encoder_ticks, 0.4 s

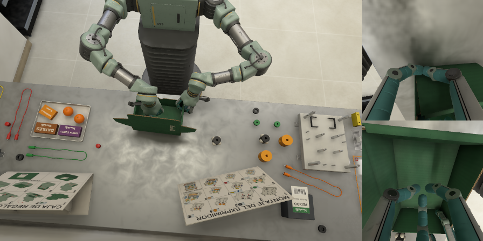R joints 107 12 -113 81 136 -88 -65, 550 -40 89, 1 1 -100, -89 46 -1, 14, tips 0 -14 147, 13 7 147, -14 8 147. L joints 91 40 -100 116 98 -78 -47, 487 114 21, 21 -22 -95, 85 52 6, 4, tips 0 7 142, 7 -1 142, -15 -7 145. Torso joints 330. Base. Camera 912 103 1149, -30 0 -95, -7 100 2
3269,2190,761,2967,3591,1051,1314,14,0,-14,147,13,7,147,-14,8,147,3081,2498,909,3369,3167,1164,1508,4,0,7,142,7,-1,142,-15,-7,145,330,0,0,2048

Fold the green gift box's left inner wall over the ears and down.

3275,2088,804,2873,3565,1110,1354,0,0,-4,146,4,3,146,-6,3,146,3074,2502,912,3368,3159,1172,1502,0,0,-3,137,-10,6,131,2,9,132,331,0,0,2048
